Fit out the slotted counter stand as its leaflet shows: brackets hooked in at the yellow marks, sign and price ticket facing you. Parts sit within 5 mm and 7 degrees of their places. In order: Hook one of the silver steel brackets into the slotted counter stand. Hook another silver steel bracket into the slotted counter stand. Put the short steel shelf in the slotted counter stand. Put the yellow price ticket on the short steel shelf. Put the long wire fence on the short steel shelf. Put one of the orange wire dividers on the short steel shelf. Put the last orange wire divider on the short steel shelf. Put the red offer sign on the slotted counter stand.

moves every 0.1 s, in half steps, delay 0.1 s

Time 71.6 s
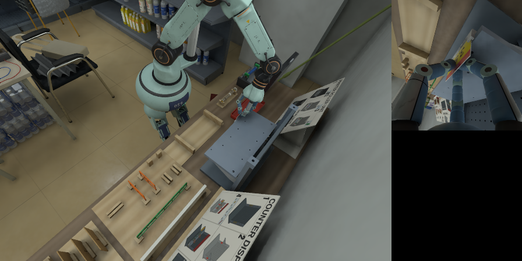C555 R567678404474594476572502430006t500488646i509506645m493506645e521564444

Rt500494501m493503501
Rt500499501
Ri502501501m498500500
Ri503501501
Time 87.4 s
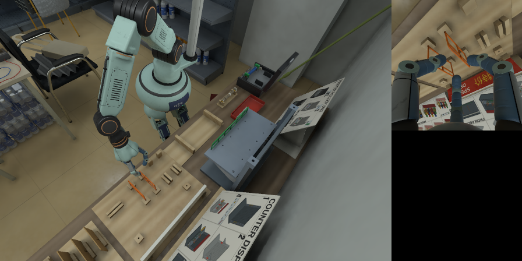C555 R451695339528594478591467474040t500472646i524514646m476514647e461574406

hold
hold
hold
R507520495t500504500i497498500m505497499
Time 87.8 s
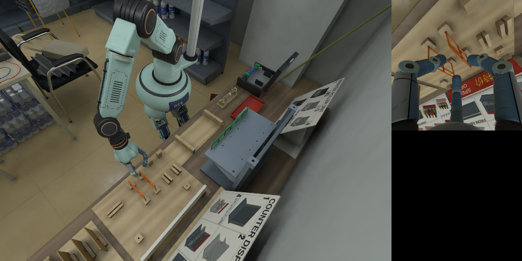C555 R451696339528594478591467474040t500472646i524514646m476514647e461574406

R513538490
R513542488t500504500i497498500m505497500
R511536491t500504500i497498500m504498500
R509532493t500504500i497498500m504498500
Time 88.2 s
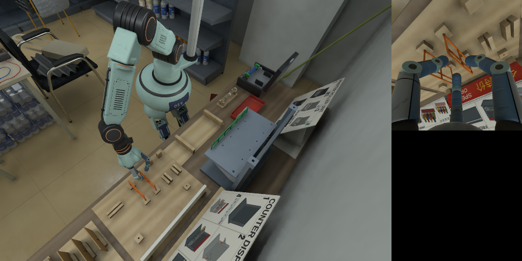C555 R454704337528594479591467474030t500477646i520512646m481511647e461579402

R507524495t500504500i497498500m504498500
R506514497t500504500i497498500m504498500
Rt500504500i497498500m504498500
Rt500504500i497498500m504498500
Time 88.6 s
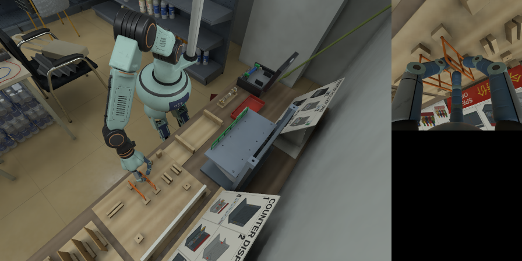C555 R455707336528594478591467474020t500482646i517510646m486508647e461581400

Rt500504500i497498500m504498500
Rt500504500i496498500m504497500
Rt500504500i496498500m504497500
Rt500504500i501501500m504497500
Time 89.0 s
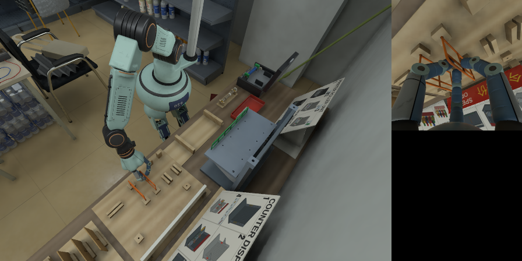C555 R455707336528594478591467474010t500487646i513508646m490505647e461581400

Rt500504500m505498500
Rt500504500m505498500
Rt500504500
Rt500505500
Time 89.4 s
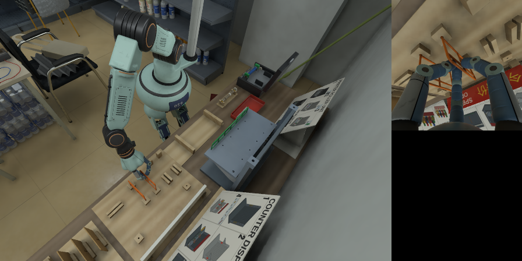C555 R455707336528594478591467474006t500491647i515509646m495504648e461581400

Rt500503499i496498499m505496497
Rt500504498i495497498m506495496
R500498500
R500488500t500508496i492495496m511492493
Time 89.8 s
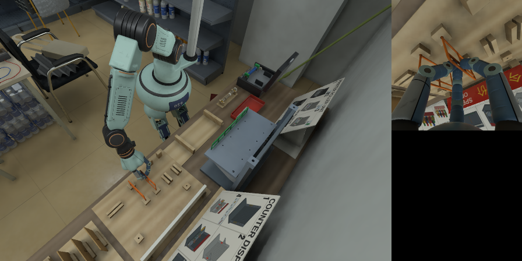C555 R455707336528594478591467474002t500493647i512507645m496504647e461581400

R500474500t500517489i481489488m523485482
R500464500t500526481i472484477m532480469
R500458500i473485478
R500460500
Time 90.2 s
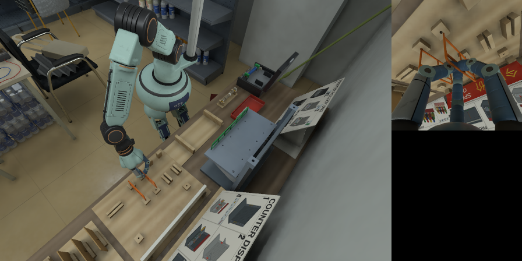C555 R455700336528594478591467474000t500495645i508505644m497504647e462577403

R500468500
R500482500
hold
hold
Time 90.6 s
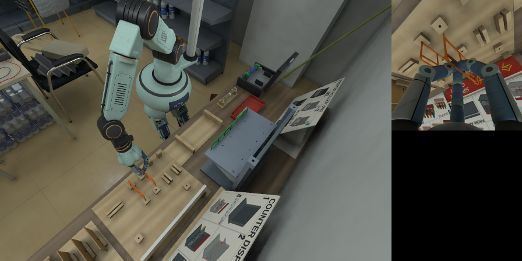C555 R455696336528594478591467474000t500495645i508505644m497504647e463575405

hold
R510482503
R523462509
R542446517
R562440524
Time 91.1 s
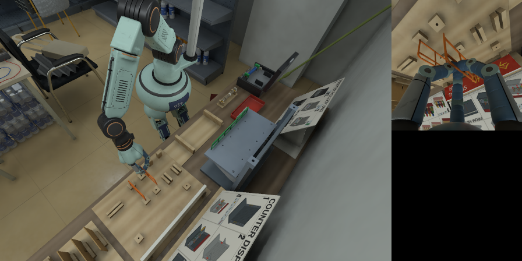C555 R458690338527594478591467474000t500495645i508505644m497504647e467570410

R572436527498500500500
R574434529
R574434529498500498500
R576432528
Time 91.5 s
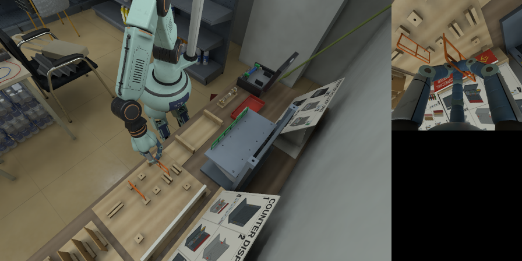C555 R474676343527593477591467474000t500495645i508505644m497504647e476560423

R577432530
R574434529500500498500
R576432528
R576432528
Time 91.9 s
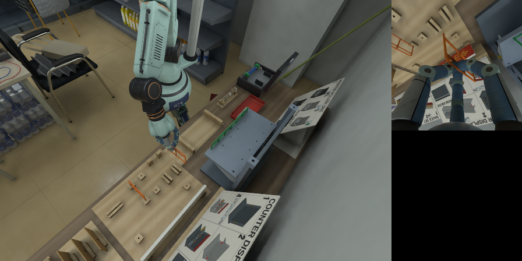C555 R491661350527593475591467474000t500495645i508505644m497504647e483553438

R576432528500500500500
R577432530
R577432530
R574432529
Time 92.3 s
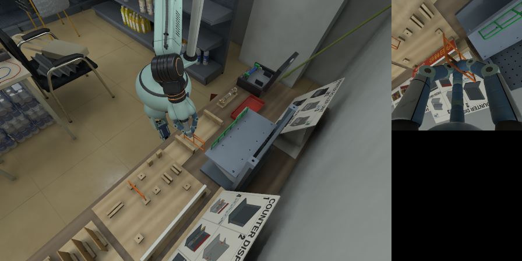C555 R507647356526593475591467474000t500495645i508505644m497504647e485550451

R574434527
R576434528500500500500
R579434530
R579438532
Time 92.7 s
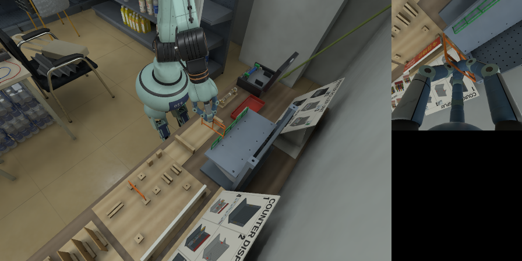C555 R524632363525593475591468473000t500495645i508505644m497504647e484548459

R583444532
R587452533
R591468535500500500500
R593488536
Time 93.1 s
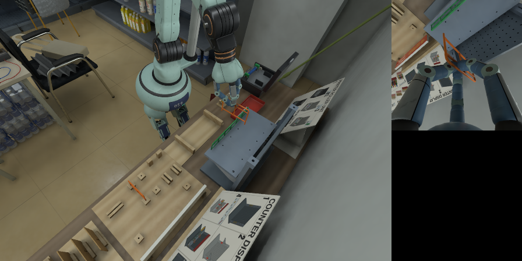C555 R542620370525593474591468473000t500495645i508505644m497504647e484548460

R587522533
R574554529
R555580521500500500500
R538594513502500502500
